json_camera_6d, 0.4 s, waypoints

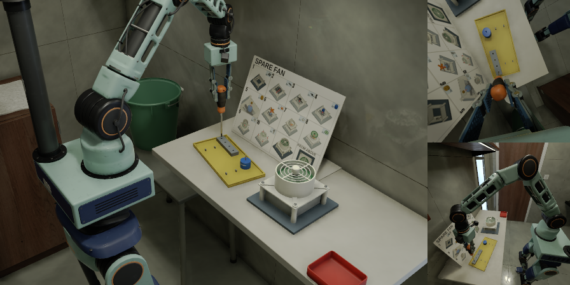R 25 -170 1666, 2 84 54, -91 24 -34, 33. Base. Camera 955, 0 -84 -54
{"arm": {"position": [0.025, -0.170, 1.666], "rotation": [0.420, 0.488, -0.765, -0.907, 0.243, -0.343], "gripper": 0.033}, "base": [0.000, 0.000, 0.000]}

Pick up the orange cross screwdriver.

{"arm": {"position": [0.037, -0.192, 1.609], "rotation": [-0.091, 0.536, -0.839, -0.996, -0.030, 0.088], "gripper": 0.000}, "base": [0.000, 0.000, 0.000]}
